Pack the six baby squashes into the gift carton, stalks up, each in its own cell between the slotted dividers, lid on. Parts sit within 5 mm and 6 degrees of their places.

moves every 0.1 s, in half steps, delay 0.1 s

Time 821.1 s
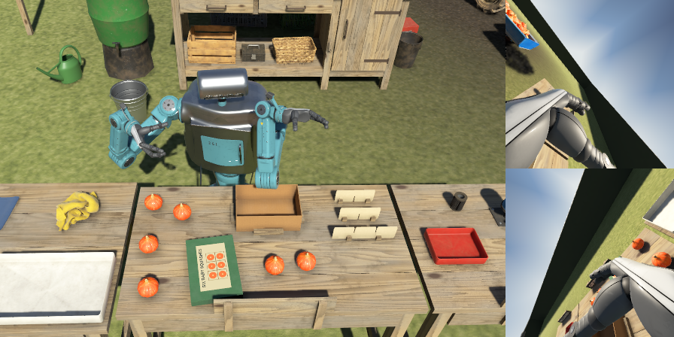C544 R417772578598483489496536407096t515488623i521606624m504606625e358840628 L551751571527486405404500473096t515512623i521394624m504394625e516824580

hold
R500498500 L500496500
R500490502e493486509 L500490502e491492505
R501480504e489474518 L501482504e486486512
R501470504e489464522 L501472506e487480518
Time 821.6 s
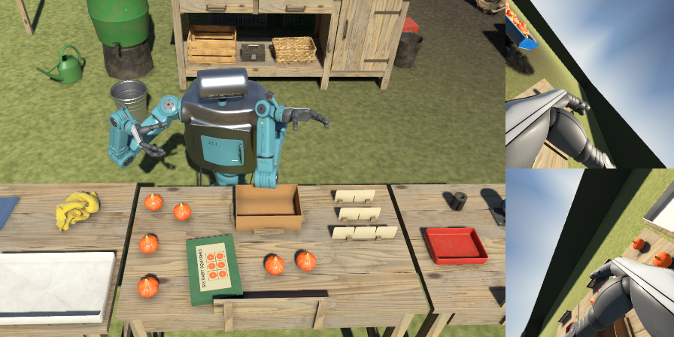C544 R417770578598483489496536407096t515488623i521606624m504606625e358839629 L551749571527486405404500473096t515512623i521394624m504394625e516823580

R500464502e493458521 L501464504e489474520
R500458502498500500500e495450521 L500458502498500500500e491468522
R500450502e495444519 L500450502e491460522
R500446502e496440517 L500446502e491454520
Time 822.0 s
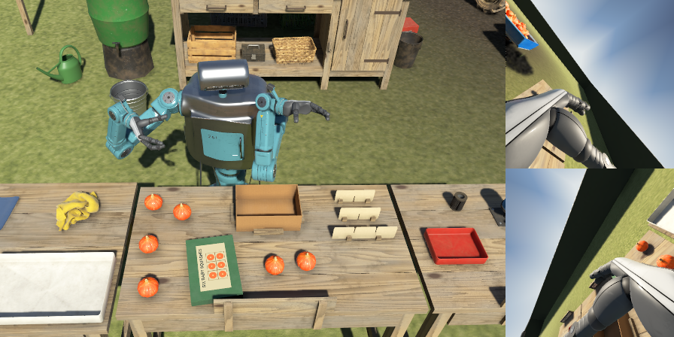C544 R418762579598483489496535406096t515488623i521606624m504606625e356830633 L551741572527485405404500473096t515512623i521394624m504394625e513817584

R500448500e498442514 L500450500e493456519
R500456500e500448514 L500456500e495462519
R500462500e502454516 L500462500e499468518
R500460500e502454516 L500460500e499466518
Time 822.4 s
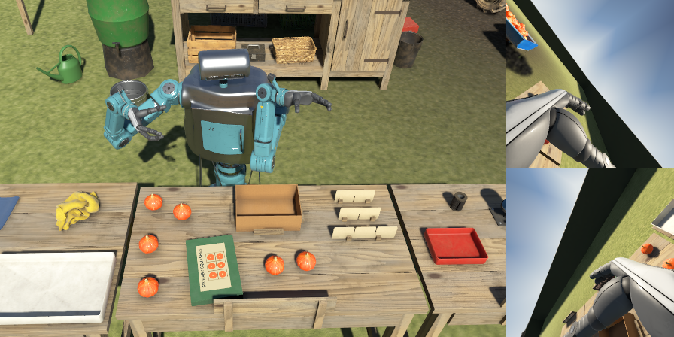C544 R418750579598483489496535406096t515488623i521606624m504606625e356816637 L551730573527485405404500473096t515512623i521394624m504394625e511806589

R500456500e502452514 L500458500e499464518
R500458500e502452514 L500458500e499464518
R500458500e502452514 L500456500e497462519
R500458500e502452514 L500458500e497462519
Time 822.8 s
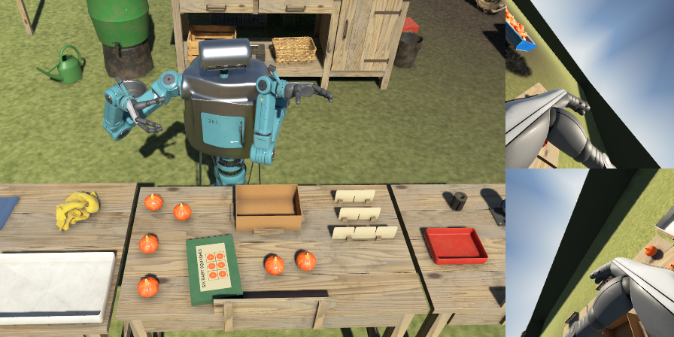C544 R418743579598483489496535406096t515488623i521606624m504606625e356808639 L551722573527485405404500473096t515512623i521394624m504394625e511801592

R500456500e502450512 L500456500e498460516
R500460498e502452512 L500458498e498462516
R500460498e502454512 L500460498e498462516
R500462500e502454512 L500462500e498464516
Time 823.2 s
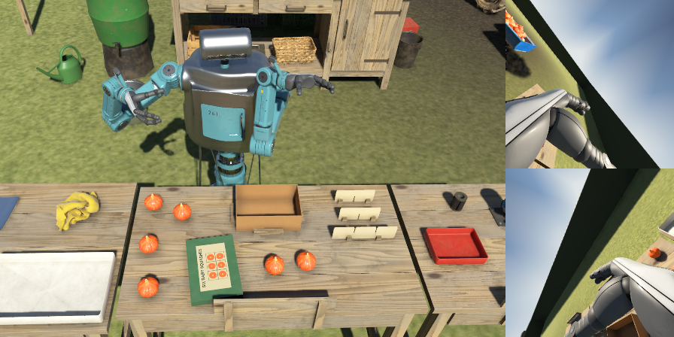C544 R418734579598483489496535406096t515488623i521606624m504606625e356798642 L552713572527485405404500473096t515512623i521394624m504394625e511793595

R500458500e501452510 L500458500e498460514
R498458498e503452510 L500458500e498460514
R498456498e503450508 L500458498e498460514
R500460500e501452510 L500460498e498460514
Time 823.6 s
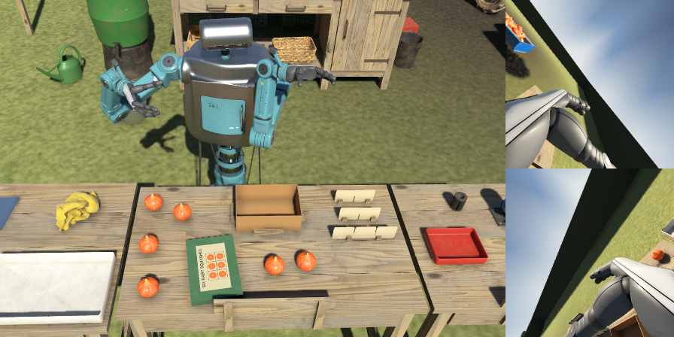C544 R417725578598483489496535406096t515488623i521606624m504606625e357788644 L551704572527485405404500473096t515512623i521394624m504394625e510785598

R502460500e501452510 L500458500e498460512
R500458500e501452508 L500458500e498458512
R500460500e503454508 L500462498e498462512
R500462498e501456508 L500464498502500500500e498464512
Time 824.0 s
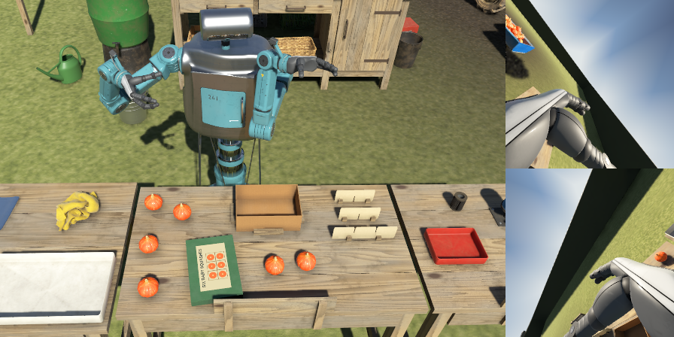C544 R417716578598483489496535406096t515488623i521606624m504606625e357778646 L551695572527485405404500473096t515512623i521394624m504394625e510776601

R500462498502500500500e501456508 L500460498e496460513
R500460498e501454508 L500458500e496460513
R500458500e501452508 L500456500e496458513
R500458498e500452510 L500458498e496458513
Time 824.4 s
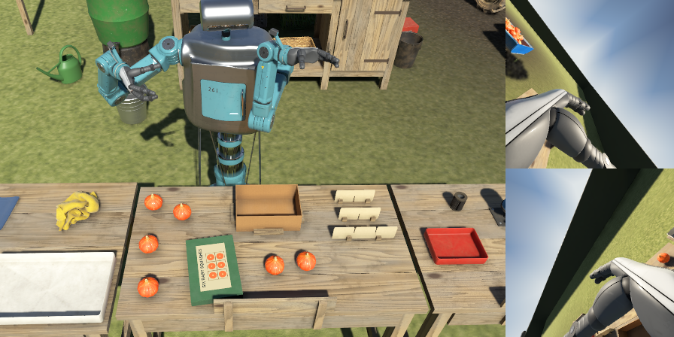C544 R417708578598483489496536407096t515488623i521606624m504606625e358769647 L551687572527486405404500473096t515512623i521394624m504394625e509768604

R500460498e500452510 L500460498e494460513
R500466498e498456512 L500466498e494466515
R498472498e498464512 L500474498e494474513
R498482500e497474509 L500482498e493482509
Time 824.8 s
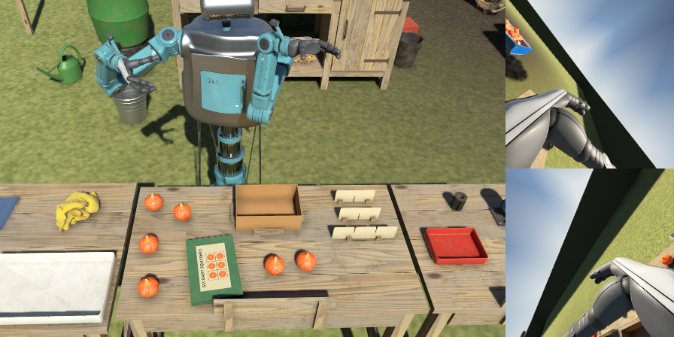C544 R417700578598483489496536407096t515488623i521606624m504606625e357759649 L551679572527486405404500473096t515512623i521394624m504394625e508760606

R500492498e497486505 L500490498e493490505
L498496498
hold
hold
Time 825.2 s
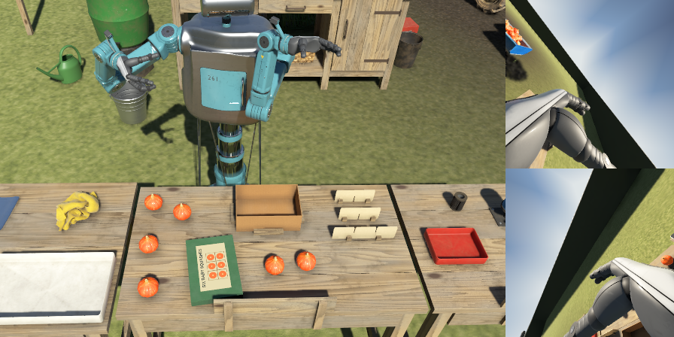C544 R417699577598483489496536407096t515488623i521606624m504606625e357755651 L551678571527486405404500473096t515512623i521394624m504394625e507758608

hold
B502503502
B507511506
B514523513
B521534519
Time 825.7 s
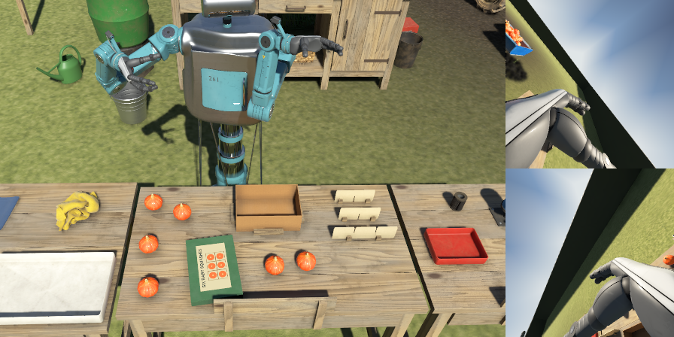C544 R420699575598482490497535407096t515488623i521606624m504606625e359755648 L554677571528486405404500472096t515512623i521394624m504394625e509758607

L511504492 B527543524
B530549527
B532552529
B532553530
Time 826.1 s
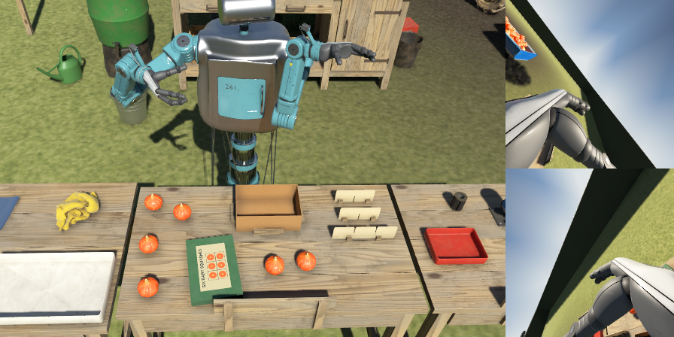C544 R447699556598483498504536407096t515488623i521606624m504606625e378755627 L581678561535486407406500465096t515512623i521394624m504394625e530758596

B531551529
B528546526
B524539522
B519530517
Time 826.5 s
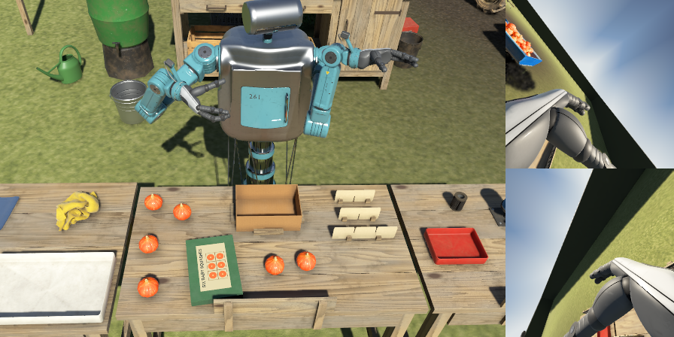C544 R479699538598483506512536407096t515488623i521606624m504606625e404755602 L612678554542486410410500457096t515512623i521394624m504394625e559758584

B512519511
B505508505
hold
hold
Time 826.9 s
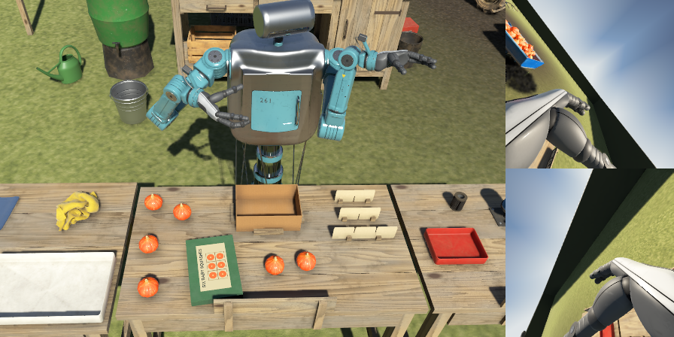C544 R490699532598483509514536408096t515488623i521606624m504606625e416755592 L623678553545486412411500455096t515512623i521394624m504394625e571758580

hold
hold
hold
hold
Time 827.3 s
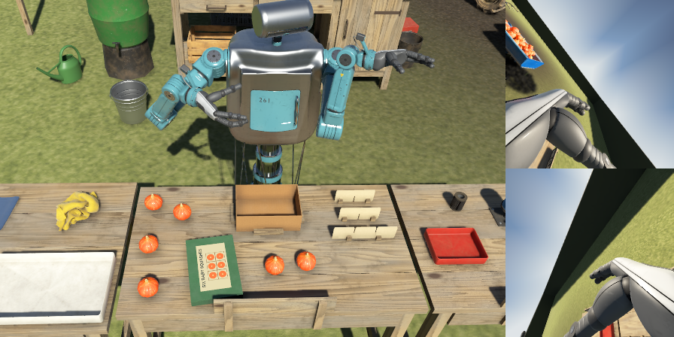C544 R489699533598483509514536408096t515488623i521606624m504606625e415755592 L622678553545486412411500455096t515512623i521394624m504394625e571758580

hold
Rm500499500
Ri498500500m500488501
Ri496500500m500457488
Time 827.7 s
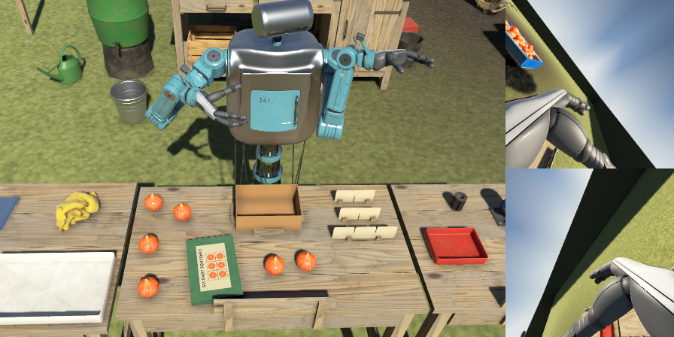C544 R489699533598483509514536408096t515488623i521606624m504606625e415755592 L622678553545486412411500455096t515512623i521394624m504394625e571758580

Ri495500500m501441464
Ri496500500m502454454
Rm502477463
Rm501495483
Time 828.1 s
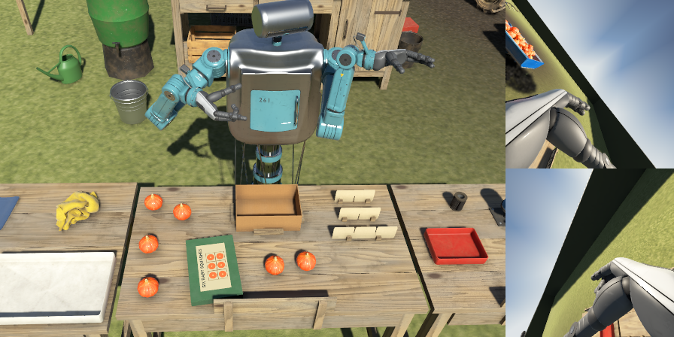C544 R489699533598483509514536408073t515488623i516605624m505547588e415755592 L622678553545486412411500455096t515512623i521394624m504394625e571758580

Rm501498493
Rm500500495
R500502500t500505501i500490501 L500502500t500496501i500505501m500505500
Rt500510501i500485501m500500498 Lt500490501i500510501m500511500e512504498
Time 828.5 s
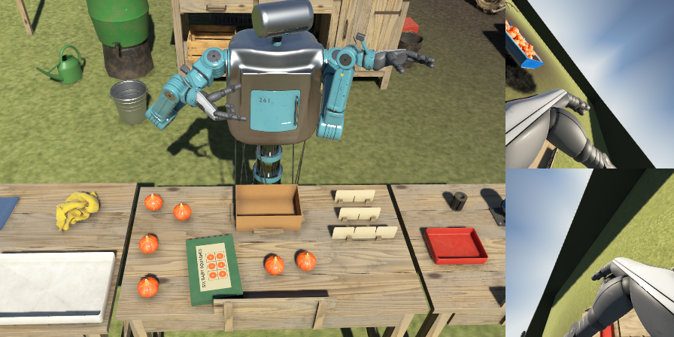C544 R489699533598483509514536408072t515488623i516605624m506544575e415755592 L622678553545486412411500455096t515512623i521394624m504394625e571758580

R500504500t500511501i500484501 L500504500t500489501i500512501m500512500
R500502500t500513500i500487500 Lt500488500i500512500m500512500
Rt500512500i500486500 Lt500488500i500511500m500512500
Rt500513500i500487500 Lt500488500i500511500m500512500
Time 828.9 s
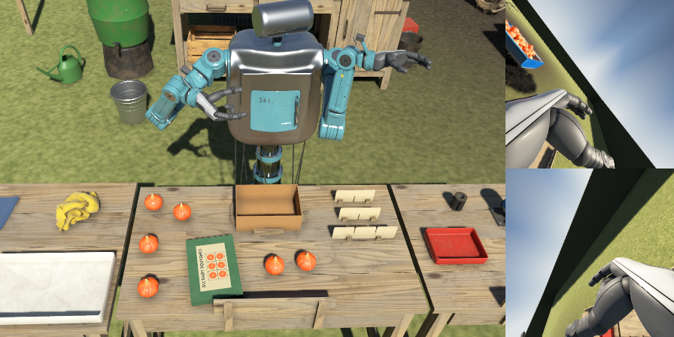C544 R489699533598483509514536408049t515502624i516586625m506544574e415756592 L622678553545486412411500455076t515499624i521409626m504408625e572759580

Rt500513500i500488500 Lt500487500i500511500m500512500
Rt500512500i500488500 Lt500488500i500511500m500512500
Rt500510500i500489500 Lt500489500i500512500m500512500
R500500502502498498500t500509500i500489500 Lt500490500i500512500m500512500
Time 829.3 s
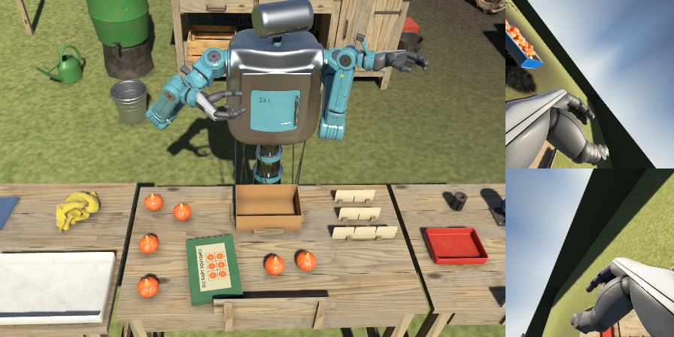C544 R489699533598483509514536408026t515516624i516571625m506544574e415756592 L622678553545486412411500455047t515484624i521423626m504423625e572759580

R503502504507496491500t500509500i500496500 Lt500491500i500511500m500511500
R505504507516492483500t500510500i500495500 Lt500491500i500506500m500505500
R508506511524488474500t500511500i500497500e500518510 Lt500497500i500504500m500504500
R506508513535484464500t500501499i500496499e496524517 Lt500496500
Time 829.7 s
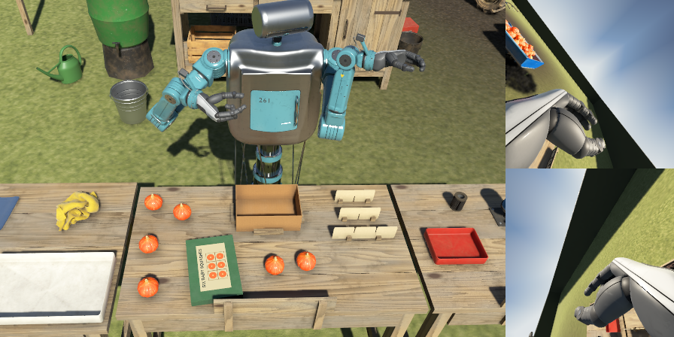C544 R490699534596474511521541411012t515527624i516563625m506544574e416758593 L622678553545486412411500455025t515474625i521434626m504434625e572759580

R502510514544482455500t500504499i501491498m500500498e497534521 Lt500498499i500503499m500503499
R496512513555478447500t500503500i500499500m500499500e501542522 Lt500498500i500501500m500501500
R489514510564474440500t500503500i500499500m500499500e502546526
R480518503575472432500t500506499i500498499m500500499e501550534 Li500499500m500499500
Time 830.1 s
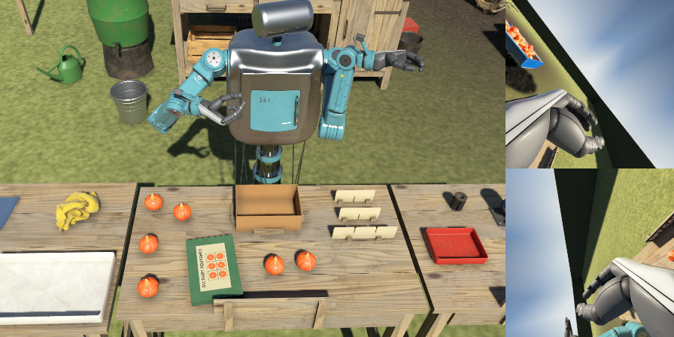C544 R489700537580440508549557434004t515532624i516557625m506543574e415764597 L622678553545486412411500455021t515471624i521436625m504436625e572759580

R471526494584468425500t500499500i500502500m500500501e502552540
R459536486591466420500t500502500i500499500m500501500e503554546
R450552475601464416500t499499501i499504502m500500501e502554552
R445572468608462411500t500501500i500501500e501554561
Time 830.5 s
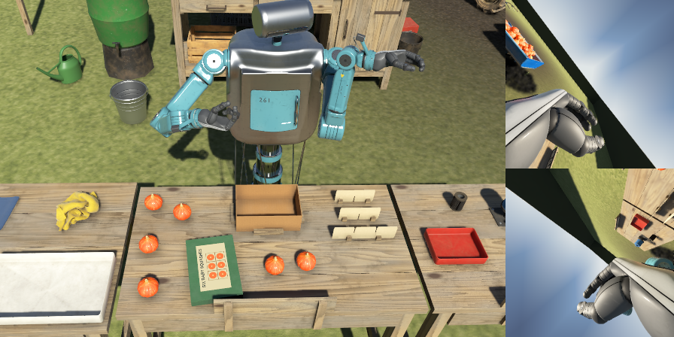C544 R480705533540412473588545484002t515534624i516558625m506544574e415774605 L622678553545486412411500455021t515471625i521436625m504435625e572759580

R442594462613462406500t500500501i500502501e502550566
R444618464617462402500i500501500e502548570
R449640469618462399500t500499500e503542576
R459662482618464397500e502536581
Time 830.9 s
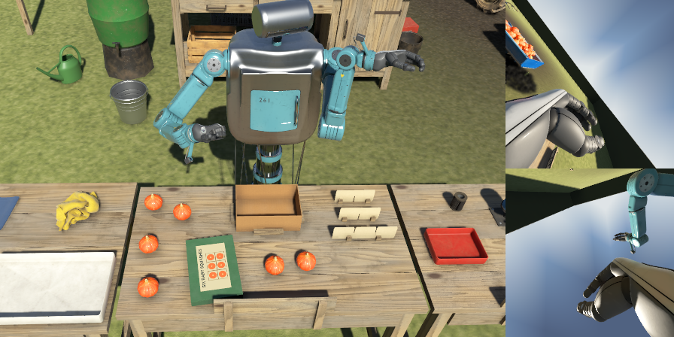C544 R467728523504448415594474521003t515534625i516560625m506543574e415785618 L622678553545486412411500455021t515471625i521436625m504435625e572759580

R467674497618470395500
R463678508616484400500
R452670517611500415500
R450662532603508432500e496506567
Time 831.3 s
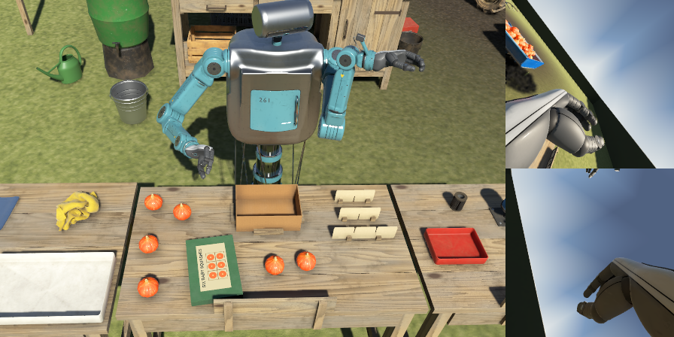C544 R459767522511527404548414482004t515533624i516560625m506543574e415791635 L622678553545486412411500455021t515471625i521436625m504435625e572759580

R461652550597510443500e497502561
R476638570592508450500e498500557
R490620584586506455500e498496553
R501600591579502458500e497494547
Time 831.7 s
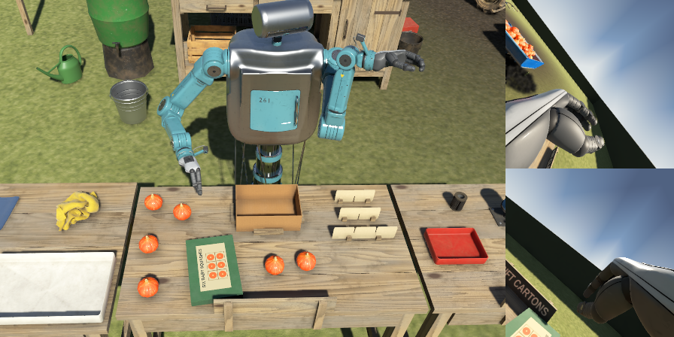C544 R453799535527575440514435425004t515533624i516560625m506543574e414791648 L622678553545486412411500455021t515471625i521436625m504435625e572759580

R510580594571500463500e496492541
R514562591562498468500e495490535
R514546583553498474500e497490531
R513534571543496479500e497492523
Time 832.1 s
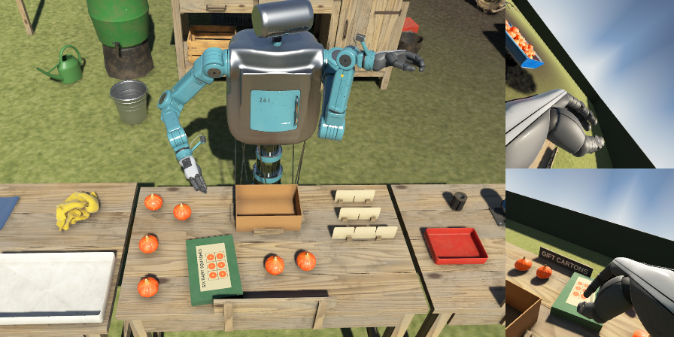C544 R455815556548585481502477403004t515533624i516560625m506543574e413790658 L622678553545486412411500455021t515471625i521436625m504435625e572759580

R511522557534496485500e496494517
R508514541525498490500e498494512
R504506526515498494500e497496507
R501502510e498498502
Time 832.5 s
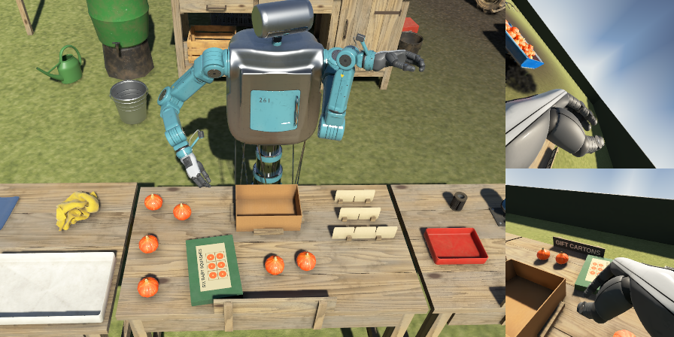C544 R458820568557582500503499400004t515533624i516560625m506543574e413788662 L622678553545486412411500455021t515471625i521436625m504435625e572759580

hold
hold
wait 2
L502498500
L506496501497496496500
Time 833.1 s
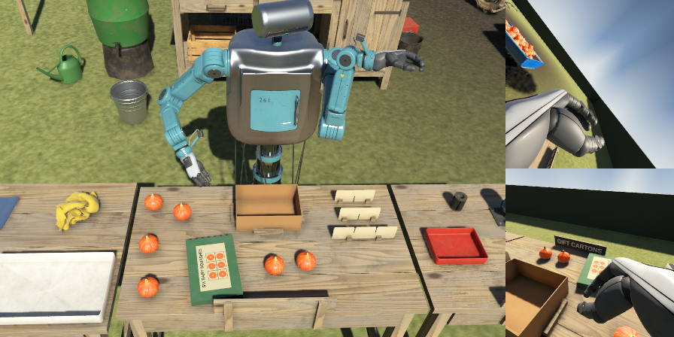C544 R458820569557582502503500400004t515533624i516560625m506543574e413788662 L622678553545486412411500455021t515471625i521436625m504435625e572759580

L512492502493492493500
L516488502488490490500
L520484501484488486500e517518506
L523480503481486481500e517522508
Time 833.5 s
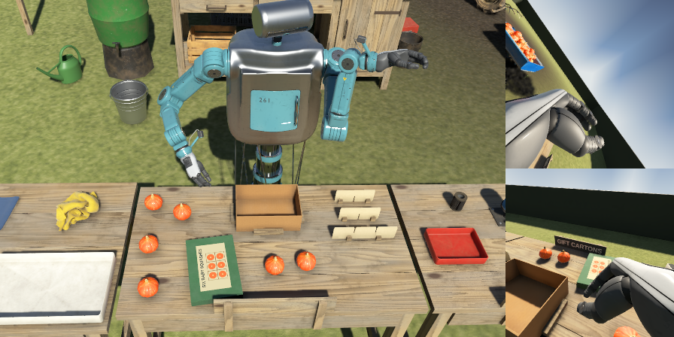C544 R458820569557582502503500400004t515533624i516560625m506543574e413788662 L624676554549478415414502450021t515471625i521436625m504435625e575760580

L520474501480484475500e524526509
L518472499479484469500e532530511
L511472494478488463500e537534515
L502474488479494455500e539538518
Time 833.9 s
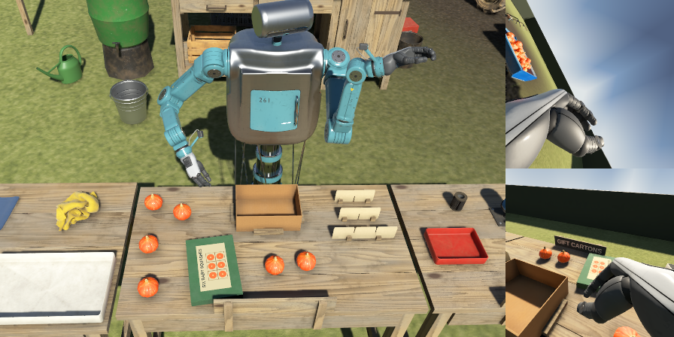C544 R458820569557582502503500400004t515533624i516560625m506543574e413788662 L629670554551457426421510440021t515471625i521436625m504435625e580765582

L491478477480500448500e542540522
L479484465485506444500e546540525
L467496452493514440500e549540529
L459514441503524439500e549540533
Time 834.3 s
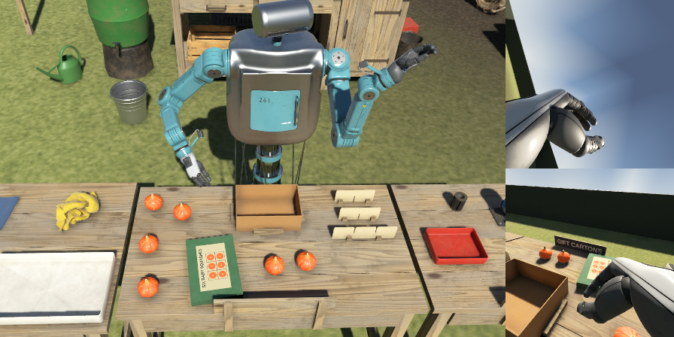C544 R458820569557582502503500400004t515533624i516560625m506543574e413788662 L625665549529433432428532438021t515471625i521436625m504435625e588773587

L453536428513532439500e550538537
L451560418524540442500e553536541
L452584412534544446500e553534543
L456610411545548453500e551530545
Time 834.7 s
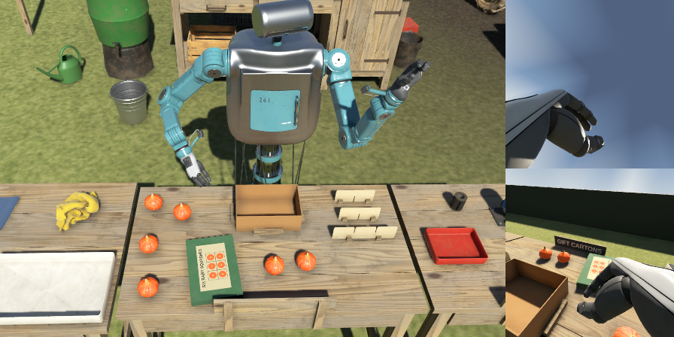C544 R458820569557582502503500400004t515533624i516560625m506543574e413788662 L613677530478443421438571466021t515471625i521436625m504435625e601782596

L465634414555548461500e552526547
L476660421566546468500e550524549
L486684431575542473500e548522549
L494704444582536478500e548518551
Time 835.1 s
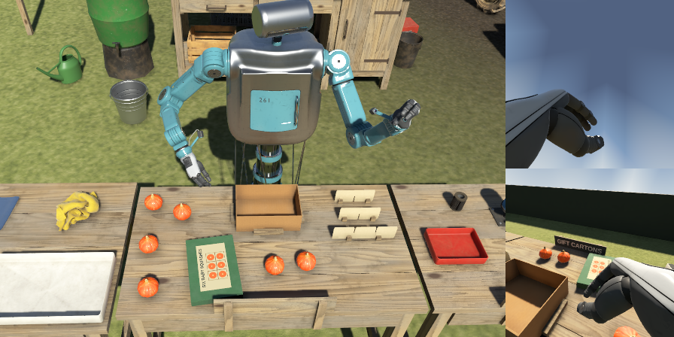C544 R458820569557582502503500400004t515533624i516560625m506543574e413788662 L606705516445483418452587514021t515471625i521436625m504435625e609786604

L503722463586530479500e548514553
L510734484588524479500e545510554
L518742509588520477500e542508552
L521740533583518475500e538504551
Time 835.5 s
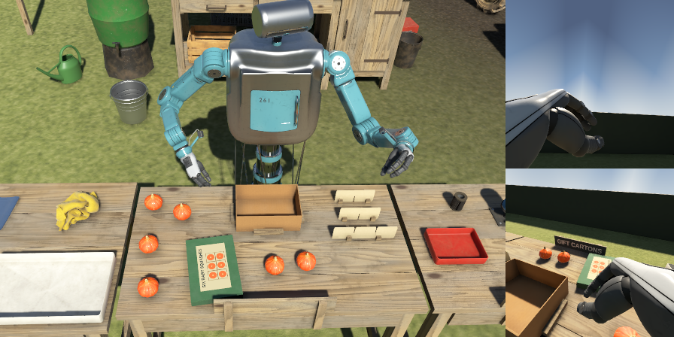C544 R458820569557582502503500400004t515533624i516560625m506543574e413788662 L606754510431537437472566570021t515471625i521436625m504435625e618790615

L524726555577518476500e535502547
L527700571570518479500e531498544
L528670579560516481500e528498536
L523634573548514485500e521496529
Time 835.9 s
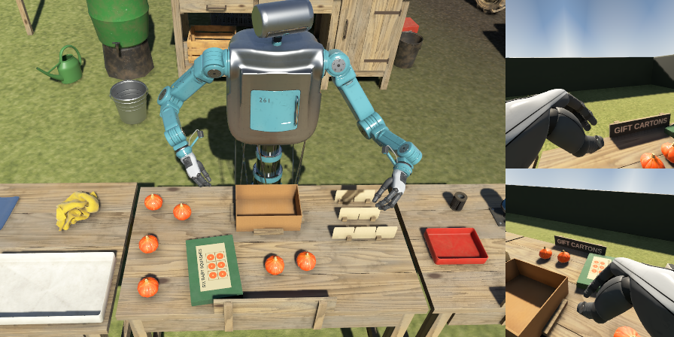C544 R458820569557582502503500400004t515533624i516560625m506543574e413788662 L612800524434571476489523597021t515471625i521436625m504435625e624791625

L519596560537510488500e515498522
L512558541523506492500
L507526519512504496500
L503506506
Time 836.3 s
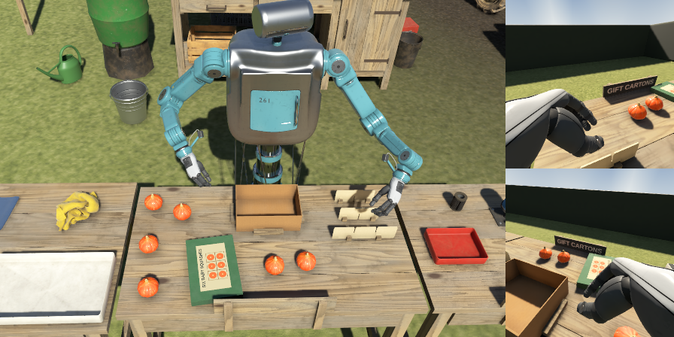C544 R458820569557582502503500400004t515533624i516560625m506543574e413788662 L615819536438578498497500600021t515471625i521436625m504435625e628790630

hold
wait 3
L498510498
L498526498
L498550500
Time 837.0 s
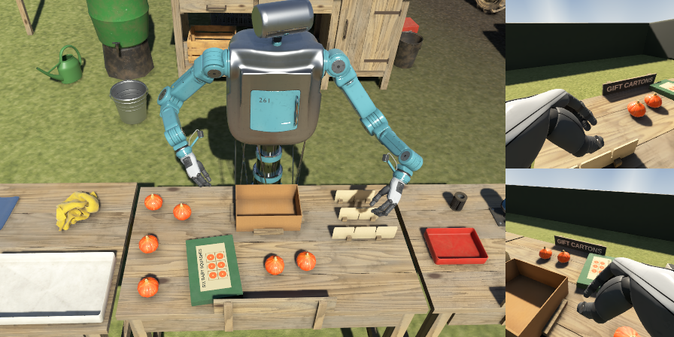C544 R458820569557582502503500400004t515533624i516560625m506543574e413788662 L615819536438579498497500600021t515471625i521436625m504435625e628790630

L500568500498500498500
L500572500
L500562500
L500540498
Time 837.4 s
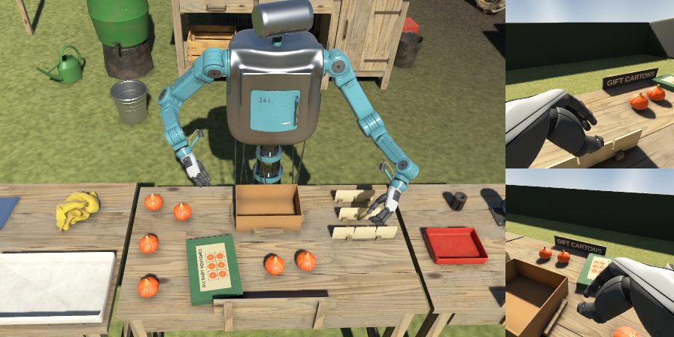C544 R458820569557582502503500400004t515533624i516560625m506543574e413788662 L615832536439579498497501600021t515471625i521436625m504435625e624793629

L500518498
L500504500
hold
hold
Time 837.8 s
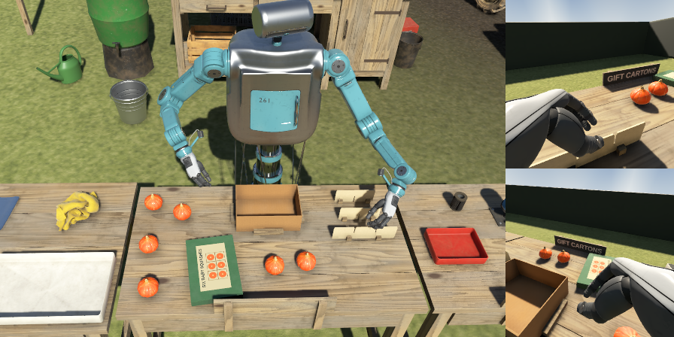C544 R458820569557582502503500400004t515533624i516560625m506543574e413788662 L615837536439579498497501600021t515471625i521436625m504435625e623793628

L500500500
hold
L498506498
L496518499
L493534497502500500500
L493550495
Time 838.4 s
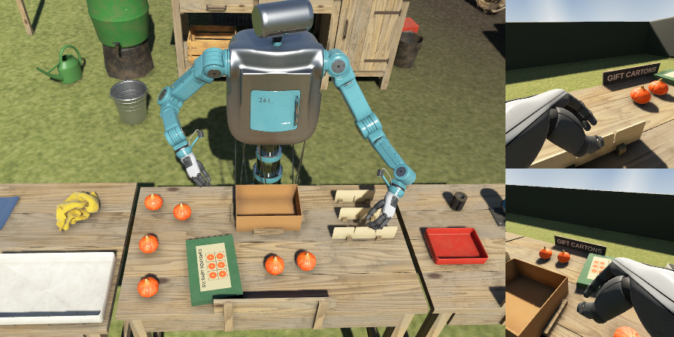C544 R458820569557582502503500400004t515533624i516560625m506543574e413788662 L615839536439579498497501600021t515471625i521436625m504435625e622794628

L493550495
L496540499
L498526500500500500500
L500512500
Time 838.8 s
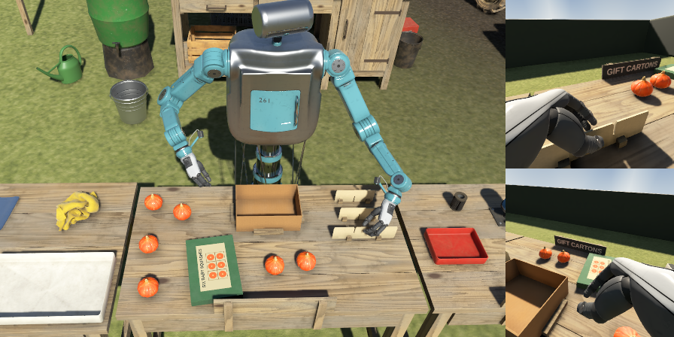C544 R458820569557582502503500400004t515533624i516560625m506543574e413788662 L613848535439579498497500600021t515471625i521436625m504435625e619794625

hold
hold
L500502500t500497500i500502500m500502500
Lt500494500i500504500m500504500
Lm500504500
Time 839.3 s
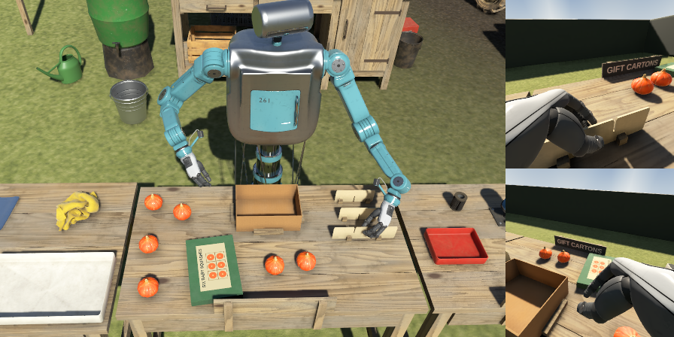C544 R458820569557582502503500400004t515533624i516560625m506543574e413788662 L613850535439579498497500600021t515471625i521436625m504435625e619794624

Lt500495500i500504500m500504500
Lt500495500i500504500m500504500
Lt500495500i500504500m500504500
Lt500495500i500505500m500505500
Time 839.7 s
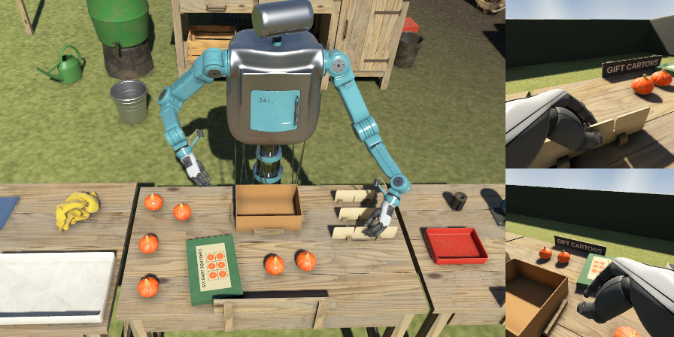C544 R458820569557582502503500400004t515533624i516560625m506543574e413788662 L613850535439579498497500600009t516465625i521441625m504440625e619794624

Lt500495500i500505500m500505500
Lt500495500i500505500m500505500
Lt500499500m500502500
Lt500494498i500502499m500501499
